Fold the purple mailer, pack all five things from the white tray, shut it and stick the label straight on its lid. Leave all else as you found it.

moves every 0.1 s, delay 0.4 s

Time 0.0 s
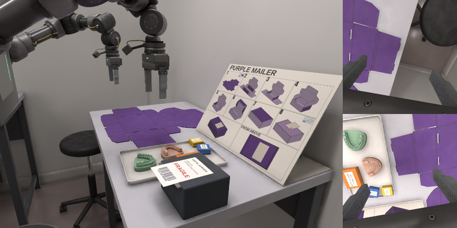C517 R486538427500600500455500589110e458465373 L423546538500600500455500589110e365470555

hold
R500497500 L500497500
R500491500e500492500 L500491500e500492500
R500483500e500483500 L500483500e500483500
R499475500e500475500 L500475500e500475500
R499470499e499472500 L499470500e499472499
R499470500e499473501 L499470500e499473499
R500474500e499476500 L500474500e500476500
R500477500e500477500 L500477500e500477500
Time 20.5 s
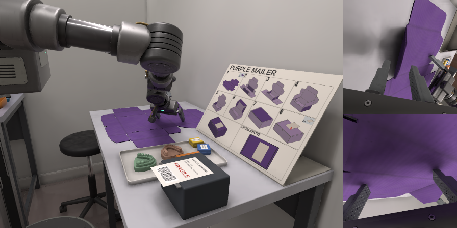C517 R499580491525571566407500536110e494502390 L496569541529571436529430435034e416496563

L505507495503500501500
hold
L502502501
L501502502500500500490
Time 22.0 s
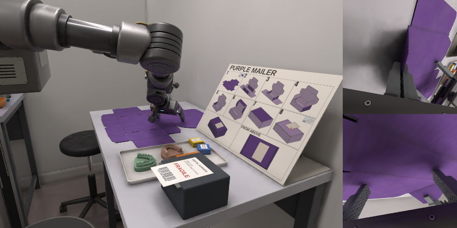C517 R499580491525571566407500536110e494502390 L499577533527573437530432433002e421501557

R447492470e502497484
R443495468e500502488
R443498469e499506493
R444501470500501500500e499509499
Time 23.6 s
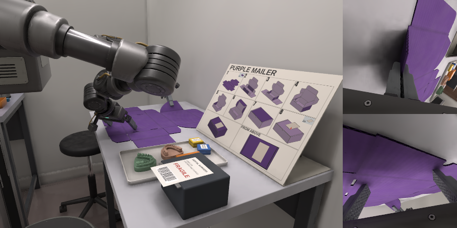C517 R449580465525572565407500536110e491515385 L500577534527573437529431433002e421501557

L492476497498502480500
L491476496498503480500
L490477496498504480500
L489478495498504480500
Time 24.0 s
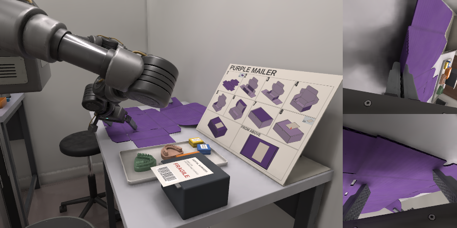C517 R449580465525571566407500536110e490521379 L498572533541567438516427433002e411502567

L487479494499505480500
L486480493499505480500
L485481492499506480500
L484483492499507481500e477506508
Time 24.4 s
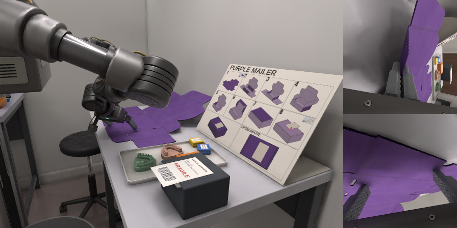C517 R449580465525571566406501535110e490521379 L495564533555554436494426433002e397504577

L483484491499508481500
L482485491500508481500
L482486490501508481500
L481487490501508482500
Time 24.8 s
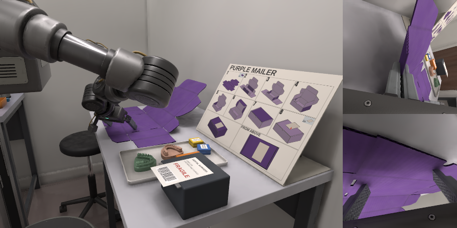C517 R449580465525571566406501535110e490521379 L490556531564538433470432433002e385508582

L480488490501509482500
L480490490502510482500
L480491489502510482500
L479493489503510482500
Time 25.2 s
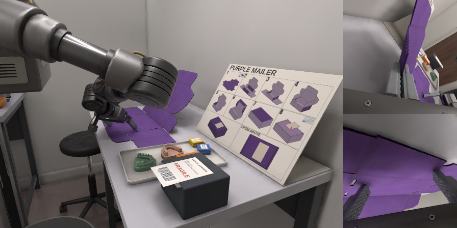C517 R449580465525571566406500535110e489521379 L483551528566523428449444435002e378510584

L479494489503510483500
L478495489504510483500
L478497488504511483500
L478498488505511483500
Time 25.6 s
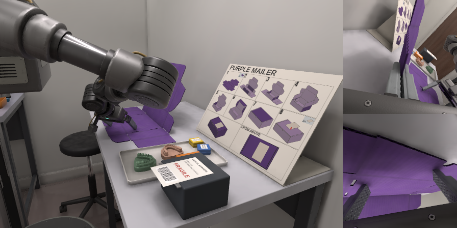C517 R449580465525571566406500535110e489521379 L476547525562511422430462439002e373512585

L478500488506511484500
L478501488506511484500
L478503488507511484500
L479505488507511485500
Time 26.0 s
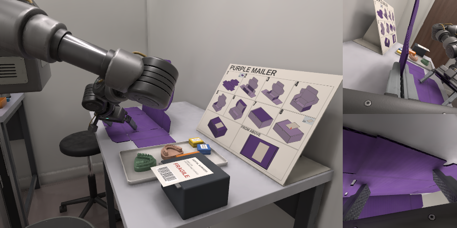C517 R449580465525571566406500535110e489521379 L468545522554502416417485446002e370513586

L479506488508511485500
L479508488509512485500
L480509488509511486500
L480511488510511486500
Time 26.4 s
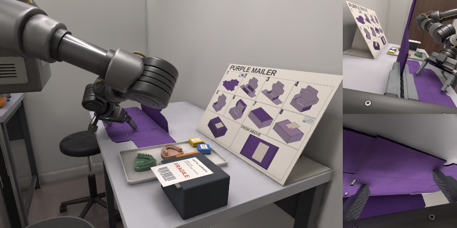C517 R449580465525571566406500535110e489521379 L460546519545500411411509455002e368512586

L481512489510510487500
L481514489511510487500e510485501
L482515489512510487500
L483516489512510487500
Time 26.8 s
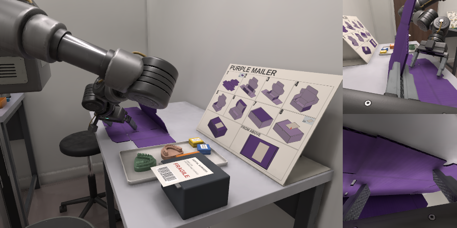C517 R449580465525571566406500535110e489521378 L453548515534503406411533469002e369509587

L484517490513509488500
L486518491512508488500
L491514493508506493500
L495509495504504499500
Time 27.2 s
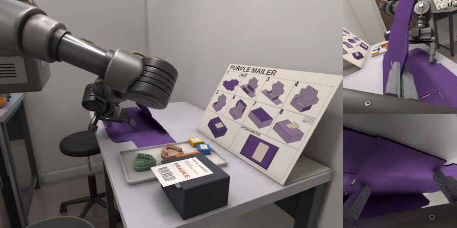C517 R449580465525571566406500535110e489521378 L445552512525511404417554485002e371504588

L499506497
hold
hold
hold
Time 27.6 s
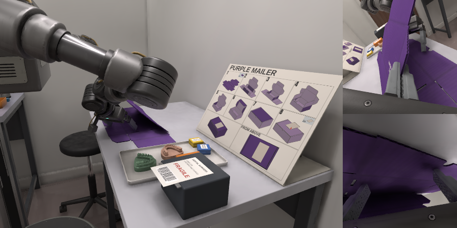C517 R449580465525571566406500535110e489521378 L441556510521520404427568498002e372499588

hold
hold
hold
hold
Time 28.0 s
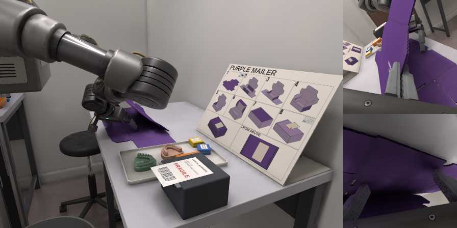C517 R449580465525571566406500535110e489521378 L441556510520521404427568500002e373499588

R500501501498501501460e508476530 L506498500496500509500
R498494500498501501460e512454551 L512492503492499514500
R487493495498501501460e509444571 L517489506490498518500
R476497489499501501460e498446580 L517489508490497518500
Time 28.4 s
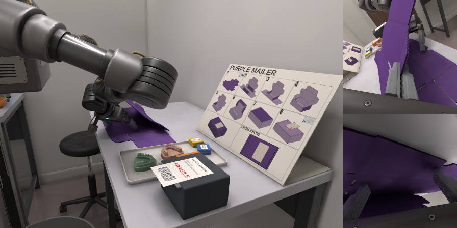C517 R449580465525571566406500535110e489521378 L441556510520521404426568500002e373499588

R479504490499500500460e496478548 L517490508490496518500
R491509494499500500460e498515501 L518490508491496518500
R500510498500500500469e497545463 L520492509491496518500
R502509498e492556452 L522493508492496518500
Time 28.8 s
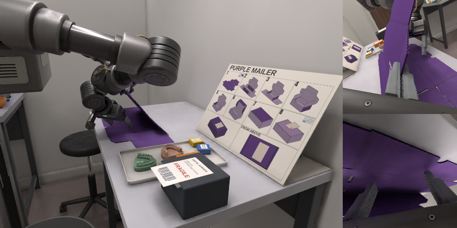C517 R445578464525572565407500536076e492510392 L445552511518514403417555493002e374501588

R499508500e485563449 L521495509492495518500
R500511499e477563449 L521496509492495518500
R501512498498501501500e481545465 L522497510492495518500
Re489523483 L521496509492495517500
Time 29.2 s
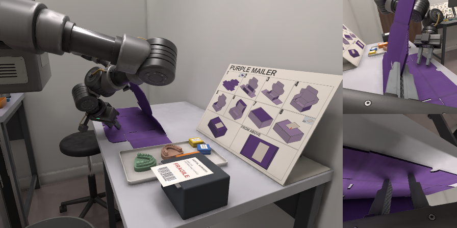C517 R442580462525572565407500536026e491510398 L452548514521506402408535483002e376505586

L513487506495493511500
L502475502499492502500
L488463495502494495500
L478459491504497491500
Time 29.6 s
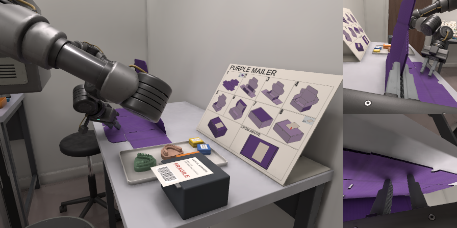C517 R442580462525570566407500536026e485531381 L460545518526501403404512474002e377510585

L474463489504500491500
L476472490504501492500
L478478490504501493500
L478480489504501493500
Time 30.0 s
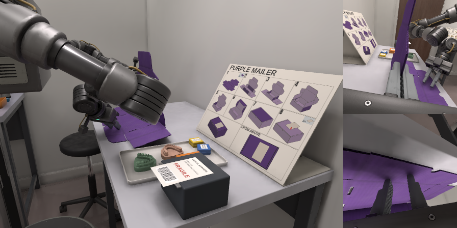C517 R442580462525570566407500536026e484532380 L459536517535500406407511466002e372508587

L472479486504501492500
L468479484505500491500
L475485487
hold
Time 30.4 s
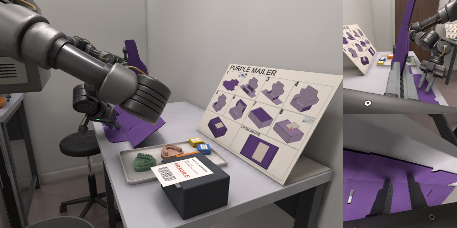C517 R442580462526570566407500536026e484531380 L450525514535501406409523466002e362502590

L509503502499501504500
L522509508498501508500e519501499
Re498504500 L529512511496500510500e524504498
L530514512496500510500
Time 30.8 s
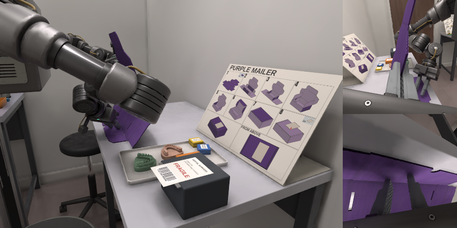C517 R442580462526570566407500536026e485531380 L439518509535501406412534467002e352497592

L529517512496500510500
L528521512496500510500
L528523512495499511500
L528525513495499511500
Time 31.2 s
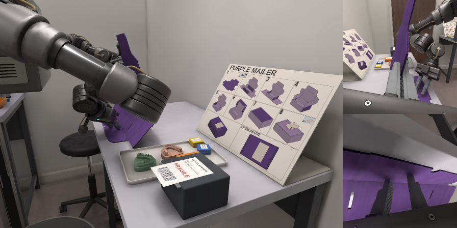C517 R442580462526570566407500536026e485531380 L446521512534501406409525467002e357498591

L531532514494500514500
L534539516492500517500
L533542516491500519500
R500510500497500501540e503497507 L527537513492500517528
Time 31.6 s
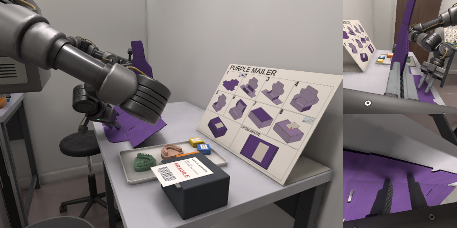C517 R442580462526570566407500536026e484532380 L456528516534501406407511466002e366502589

R496505503498499502540e514464538 L516524509495499511500
R499501501498499502540e521426570 L507512505497499505500
R500496501497499501540e518406586
R507491500498500500540e502409578
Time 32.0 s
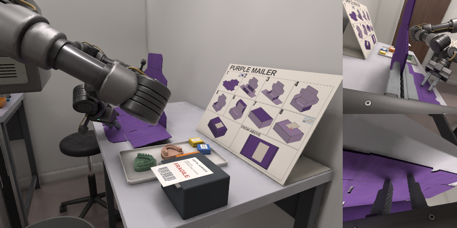C517 R442580462526570566407500536026e484532380 L468542521534499406406488467002e377511584

R505486499499500500537e491421565
R507489498496498500500e490436543 L502501502500498503500
R512490502491493499500e497448512 L505501513498495509500
R515494505487489499500e505463489 L506505523496492514500
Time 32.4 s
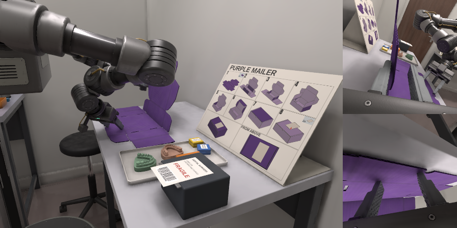C517 R441579463524572565407499536066e490511400 L471546523534498406408481467030e381516582

R517496506485486500500e508472477 L504506526497490515500
R518496506485486500500e508480478 L502503525498490513500
R518498505485486500500e505483482 L499504523499490511500
R518498506485486500500e501480491 L495503521501490512536
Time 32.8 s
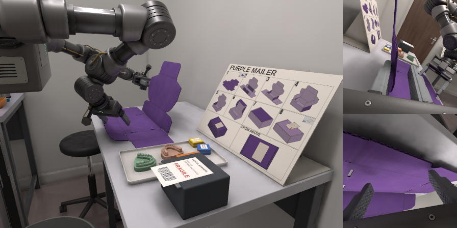C517 R444575463522576562405502531096e488486417 L472546526538499408411474464030e380515582

R517500506485486500500e498481499 L488506515505490514500
R517501506485486500500 L482506510508490516500
R517503506485486500500 L479507506509491517500
R516504506485485500500 L478507505509491517500
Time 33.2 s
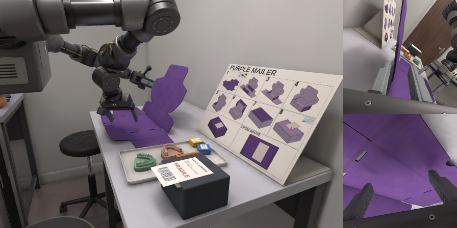C517 R451573465512587549401507512096e491477409 L473548535550504413422459453030e375515584

R515506506485486499500 L478508505509491517500
R515508505485486499500 L478509505509491517500
R513509505485486499500 L477510504510491517500
R511509504485486500500 L477511503509491517500
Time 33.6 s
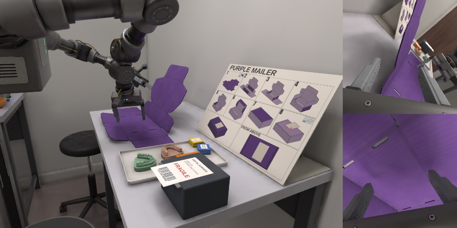C517 R458574468504595532401507492096e490470409 L466550539557523422439449440066e365508588

R510509504485486500500 L478511501509491517500
R508509503488489500500 L479512500509491517500
R505508501493493499500 L479513498510491518500
R501507500 L480514497509491518500
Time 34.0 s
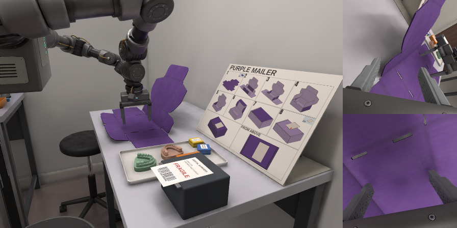C517 R463577470500599513404504472096e486468417 L458554541559545433459446427066e356500591

R500507499e498503504 L482515496509491517500
R500508499 L485517496509491517500e515490500
R500508500 L486518496509491517500
R500508500e504511497 L489518497509491517500
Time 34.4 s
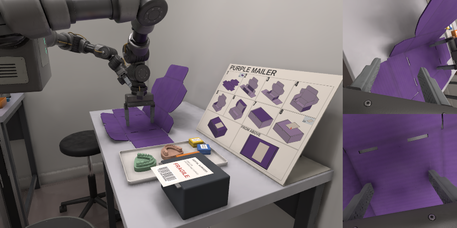C517 R466580471499600500409499459096e481469427 L449558541554565447481448417066e353496592

R500511500e506517495 L491519497509491518500
R500512500 L494519498510491518500
L495519498510491518500
L497518498509491517500
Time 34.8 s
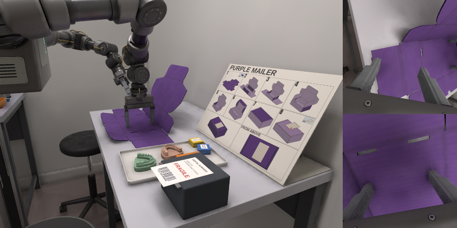C517 R466582471500600500409500459096e481470428 L443565540543581461502456410066e358492592

L498517499509491517500
L499516499509491517500
L500514499509491518500
L501511499508492515500
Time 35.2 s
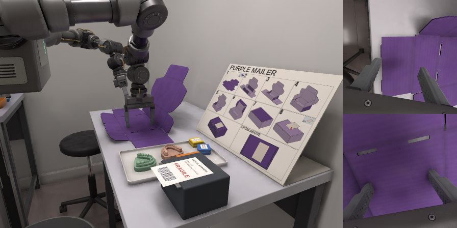C517 R466582471500600500409500459096e482473427 L440571538527593477522471407066e372491589

L502507500505495509500
hold
hold
hold
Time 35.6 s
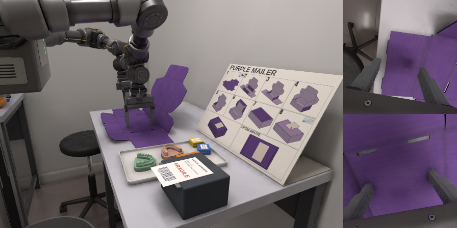C517 R466582471500600500409500459096e482473427 L439577538507599490538488408066e389490583

hold
hold
L501500500
hold
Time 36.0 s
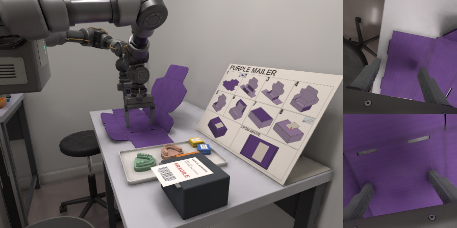C517 R466582471500600500409500459096e482473427 L439578538503600493541493409066e395490580

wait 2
L501505499
L501510498
L501511497
L502508498
L503505498
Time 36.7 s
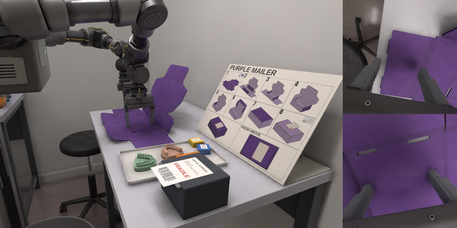C517 R466582471500600500409500459096e482473427 L439578538503600493541493409066e395489580

L504505497
L505503493
L505502491
L505504492499501500500
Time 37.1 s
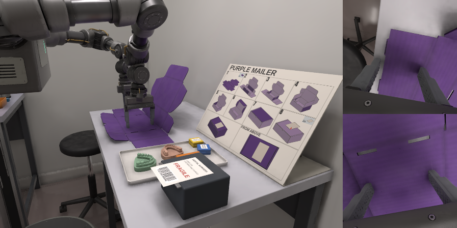C517 R466582471500600500409500459096e482473427 L439581536503600493541493409066e396491579

L504505493
L504503493
L504501493
L505499492
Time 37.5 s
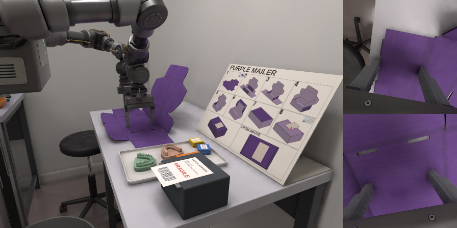C517 R466582471500600500409500459096e482473427 L440582535502600494541494409067e398492578

L505497492
L505496492496500498500
L505495492
L505494492495500498500
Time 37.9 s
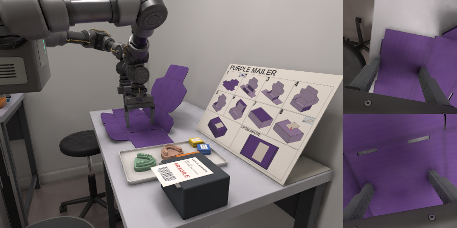C517 R466582471500600499409500459096e482473427 L440582535502600495540495409068e399492578

L505492492495500498500
L505490492494500498500
L505488491493500497500
L506487491492500497500
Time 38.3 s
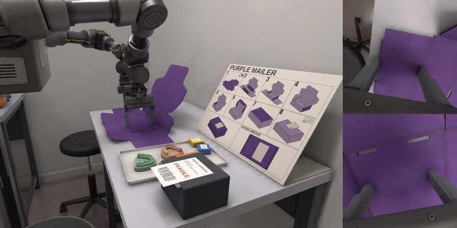C517 R466582471500600499409500459096e482473427 L440581535503600494540494409068e398492578

L506487490492501497500
L507486489492501497500
L508485487492500497500
L510483483492500496500e494493503
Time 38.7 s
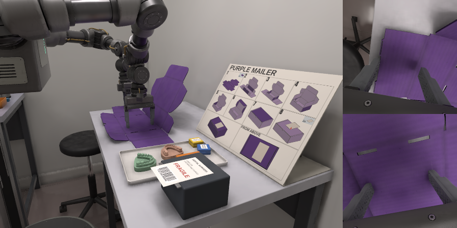C517 R466582471500600499409500459096e482473427 L440577535504599491540490409068e396490580

L511482479491500496500
L512483478491500496500
L511485479491500497500
L511491478492500497500
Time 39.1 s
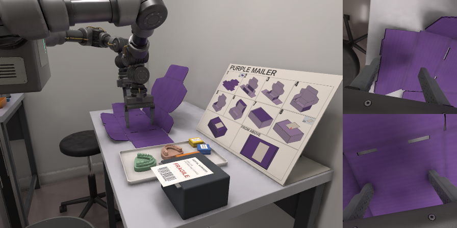C517 R466582471500600499409500459096e482473427 L441571533507598484540482410067e392488582

L512495477492500497500
L512500477494500497500
L511501480496500498500
L508495486500500500500
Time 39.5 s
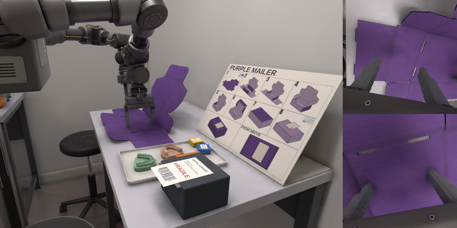C517 R466582471500600500409500459096e482472427 L445565524512596474539471412066e392486582

R500511500 L505486492503500502500
R500504500 L504479496505500503500
R498495500500501501470 L504482496506500503540
R489484498500501500500 L506497490509500503540
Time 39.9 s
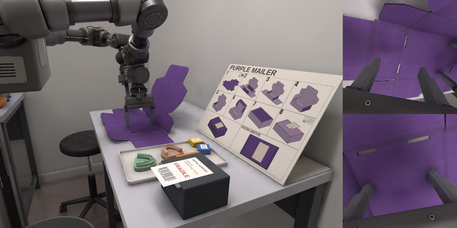C517 R466582471500600500409500459096e482472427 L448563516515593466537463415066e395488580

R479475495501500499500 L506514482511500502540e536494473
R470472492501500498500 L505528479513500502540e541500468
R467474490501500498500 L505533482513499502528e540499464
R463477491 L505536487513499502500e537504464
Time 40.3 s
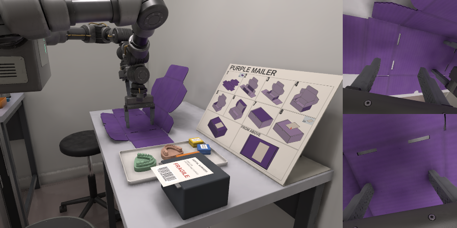C517 R466582471500600499409500459096e482472427 L450557513512595471539469413066e400483577

R461484490500500499500 L504536492513500502500e533508465
R460493490500500499500 L502532495512500502500e529505465
R462501491501500498500 L502525496512500502500e527499464
R469514494 L501518498508499501500e517498477
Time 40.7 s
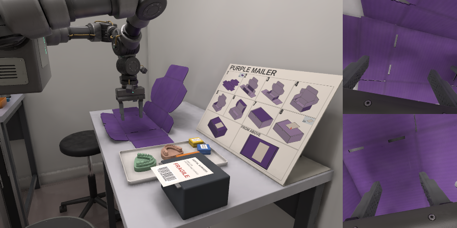C517 R456572468502600501408502460066e480464426 L452565506510599486540484410109e414482565

R478523497501500499500 L500512499
R489526500500500499500 L500508501
R495525502500500498500e498527511 L499509501
R499516501 L500508500
